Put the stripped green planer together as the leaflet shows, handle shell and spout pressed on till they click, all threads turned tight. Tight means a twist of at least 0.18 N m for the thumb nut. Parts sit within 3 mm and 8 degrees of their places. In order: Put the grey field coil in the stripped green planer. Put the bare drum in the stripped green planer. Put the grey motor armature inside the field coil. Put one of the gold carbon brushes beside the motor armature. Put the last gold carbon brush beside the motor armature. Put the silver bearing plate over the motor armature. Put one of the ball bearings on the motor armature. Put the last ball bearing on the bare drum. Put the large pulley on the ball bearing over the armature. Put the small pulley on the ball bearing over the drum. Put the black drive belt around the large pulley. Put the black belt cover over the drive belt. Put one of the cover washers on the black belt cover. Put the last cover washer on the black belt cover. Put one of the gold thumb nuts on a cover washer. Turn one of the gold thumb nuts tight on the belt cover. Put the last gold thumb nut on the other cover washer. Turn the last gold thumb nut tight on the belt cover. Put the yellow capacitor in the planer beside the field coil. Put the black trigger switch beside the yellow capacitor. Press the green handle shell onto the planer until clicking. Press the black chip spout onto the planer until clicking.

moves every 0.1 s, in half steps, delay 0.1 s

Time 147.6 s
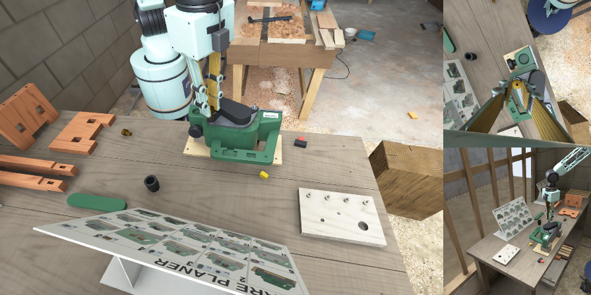C551 R490593365500600500575500566024e448444455

R499500498500586500500
R499500498500586500500
R499500498500586500500
R500500500500586500500
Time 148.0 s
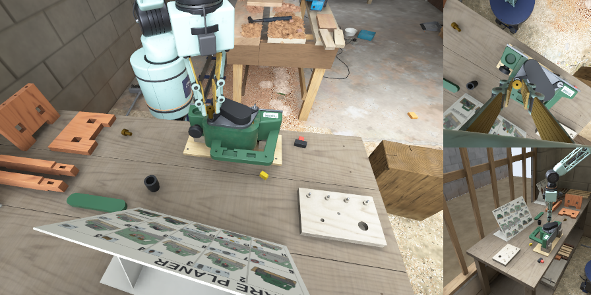C551 R490594365500600500600500510024e448444454

R500500500500586500500
R500500500500586500500
R499500498500586500500
R499500498500584500500
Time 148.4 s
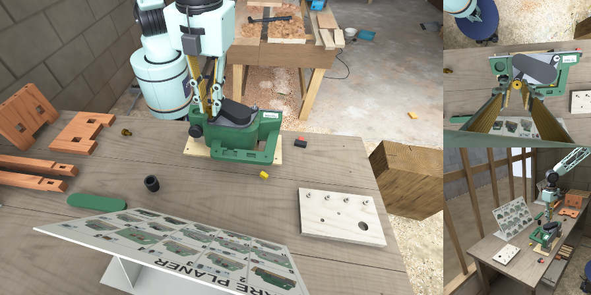C551 R490594365500600500590500457024e449444454

R499500498500586500500
R500500500500586500500
R500500500498586501500
R500500500498586501500
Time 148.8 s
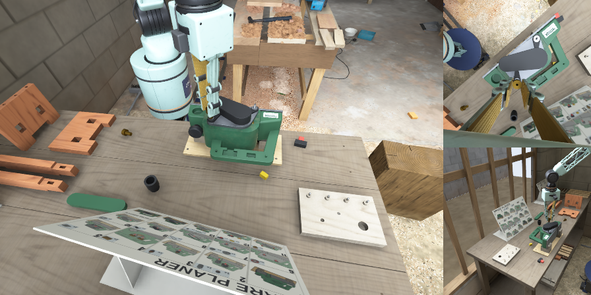C551 R490594365500600500542500409024e448444454

R500500500500586500500
R499500498499586498500
R500500500499586498500
R500500500500586500500
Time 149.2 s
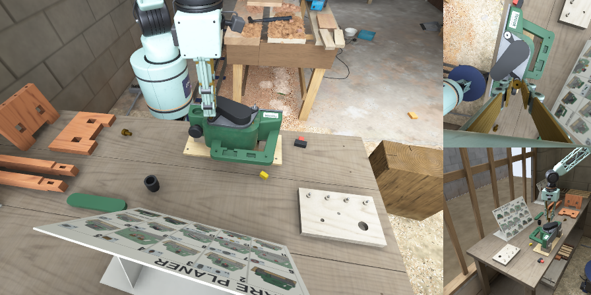C551 R490594365500600500489500401024e448444454

R500500500500584500500
R500500500500584500500
R500500500500574500500
R500500500500542500500
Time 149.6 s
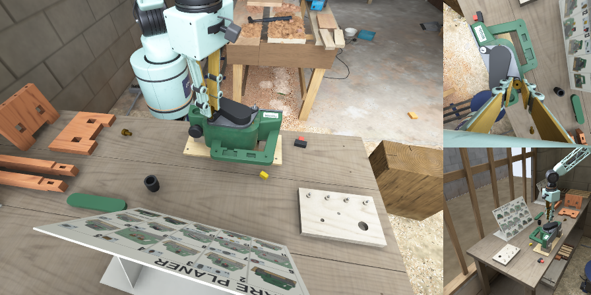C551 R490594365500600500429500430024e448444454

hold
hold
R500500500500500500510
R500500500500500500509
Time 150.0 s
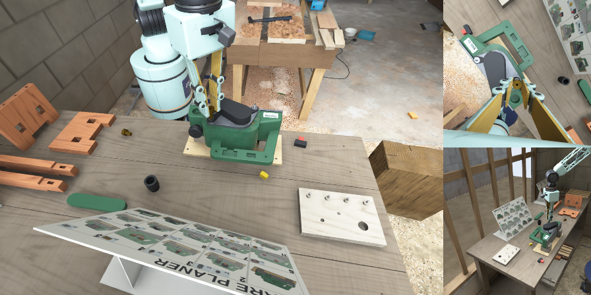C551 R490594365500600500421500439024e448444454

hold
hold
R500500500500498500500
R500500500500472500500
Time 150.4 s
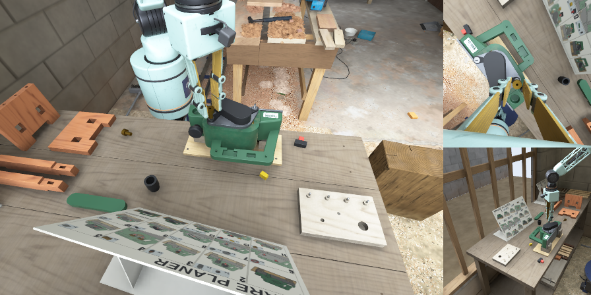C551 R490594365500600500421500439034e448444454

R500500500500440500500
R500500500500418500500
R500500500500414500500
R500500500500414500500
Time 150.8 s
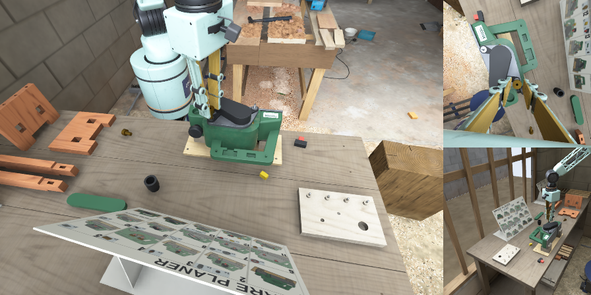C551 R490594365500600500448500415033e448444454

R500500500500414500500
R500500500500414500500
R500500500500414500500
R500500500500414500500
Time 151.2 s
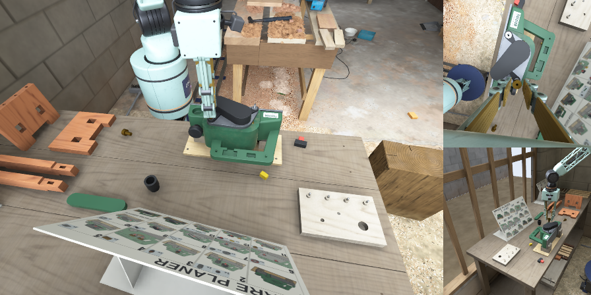C551 R490594365500600500507500400033e448444454

R500500500500416500500
R500500500500416500500
R500500500500414500500
R500500500500414500500
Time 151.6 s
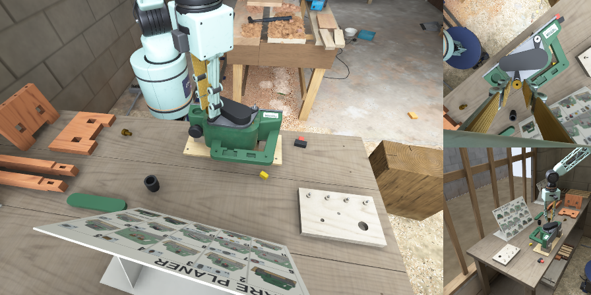C551 R490594365500600500569500427033e448444454

R500500500500414500500
R500500500500414500500
R500500500500414500500
R500500500500416500500
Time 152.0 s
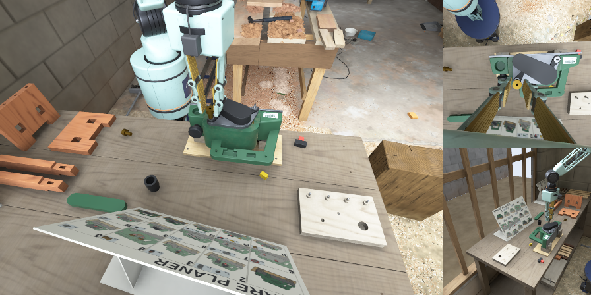C551 R490594365500600500598500481033e448444454

R500500500500414500500
R500500500500414500500
R500500500500416500500
R500500500500416500500
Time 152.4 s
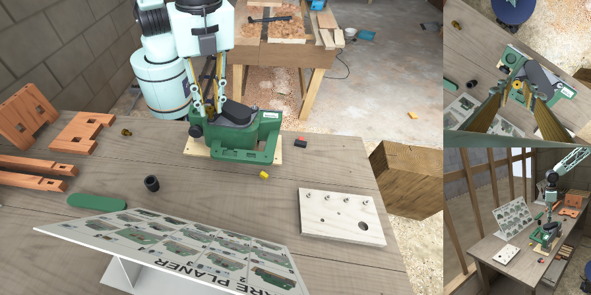C551 R490594365500600500591500542033e448444454

R500500500500414500500
R500500500500414500500
R500500500500414500500
R500500500500414500500
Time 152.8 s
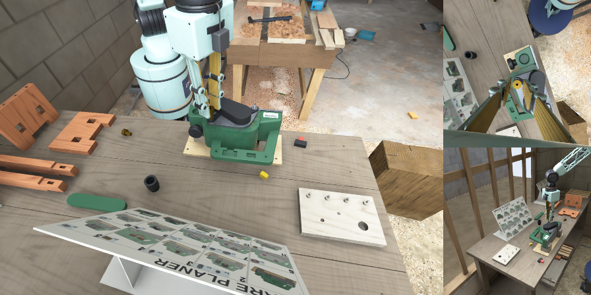C551 R490594365500600500557500582033e448444454

R500500500500414500500
R500500500500414500500
R500500500500416500500
R500500500500416500500
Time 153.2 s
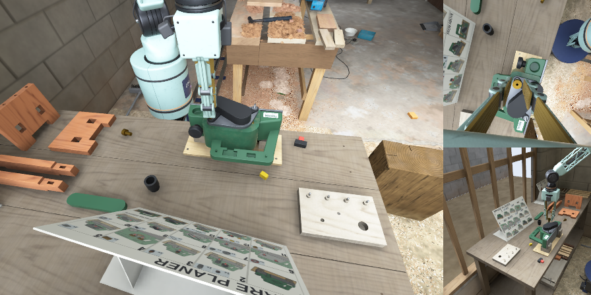C551 R490594365500600500490500600033e448444454

R500500500500414500500
R500500500500414500500
R500500500499414498500
R500500500499414498500
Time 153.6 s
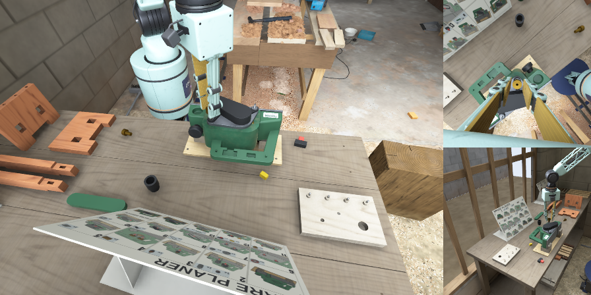C551 R490594365500600500441500581033e449444454

R500498500500414500500
R500500500500414500500
R500500500500414500500
R498500501500416500500
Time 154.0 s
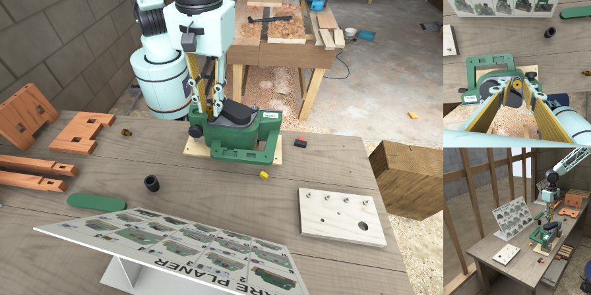C551 R490594365500600500403500523033e448444454

R500500500500422500466
R500500500500452500500
hold
hold
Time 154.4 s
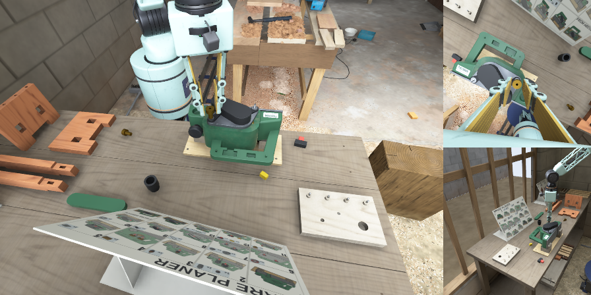C551 R490594365500600500402500479025e448444454

hold
hold
R500500500500508500500
R500500500500538500500
